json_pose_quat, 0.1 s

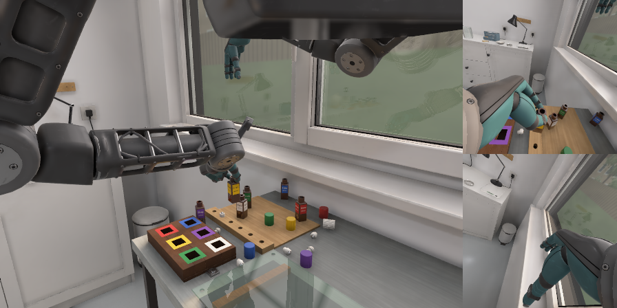R 672 -45 421, 0 0 -100, 100 1 0, 96, tips 15 -12 123, 21 106 124, 4 106 125, -13 107 122. L 391 46 164, 38 -56 -73, -82 -57 0, 4, tips 15 -32 124, 16 -58 125, 6 -44 64, -10 -42 56. Camera -325 234 432, 93 -25 -27, -26 -96 -3
{"right": {"position": [0.672, -0.045, 0.421], "rotation": [0.001, -0.704, -0.710, 0.001], "gripper": 0.096, "thumb": [0.015, -0.012, 0.123], "index": [0.021, 0.106, 0.124], "middle": [0.004, 0.106, 0.125], "ring": [-0.013, 0.107, 0.122]}, "left": {"position": [0.391, 0.046, 0.164], "rotation": [0.172, 0.823, -0.433, 0.324], "gripper": 0.004, "thumb": [0.015, -0.032, 0.124], "index": [0.016, -0.058, 0.125], "middle": [0.006, -0.044, 0.064], "ring": [-0.010, -0.042, 0.056]}}

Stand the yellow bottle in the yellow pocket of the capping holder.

{"right": {"position": [0.672, -0.044, 0.421], "rotation": [0.001, -0.705, -0.709, 0.001]}, "left": {"position": [0.369, 0.106, 0.178], "rotation": [0.167, 0.829, -0.423, 0.326], "gripper": 0.000, "thumb": [0.016, -0.045, 0.120], "index": [0.018, -0.046, 0.120], "middle": [0.006, -0.045, 0.062], "ring": [-0.010, -0.043, 0.056]}}
